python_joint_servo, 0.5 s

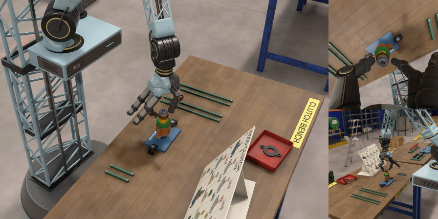R joints -35 30 -41 127 33 34 88, 560 -1 146, 0 -2 -100, -48 -88 2, 44, tips 0 -35 176, 30 124 158, 0 32 178, -30 122 159. Torso joints 607. Base. Camera 1298 -1072 1256, -43 63 -65, 82 58 1
arm.servo_j([-0.615, 0.521, -0.714, 2.224, 0.583, 0.591, 1.540])
arm.gripper.move(0.044)
arm.move_thumb(0.000, -0.035, 0.176)
arm.move_index(0.030, 0.124, 0.158)
arm.move_middle(0.000, 0.032, 0.178)
arm.move_ring(-0.030, 0.122, 0.159)
torso.move(0.607)
base.move(0.000, 0.000, 0.000)

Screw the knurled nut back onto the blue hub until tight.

arm.servo_j([-0.417, 0.454, -0.474, 2.229, 0.369, 0.524, 0.743])
arm.move_index(0.030, 0.125, 0.157)
arm.move_ring(-0.030, 0.126, 0.155)
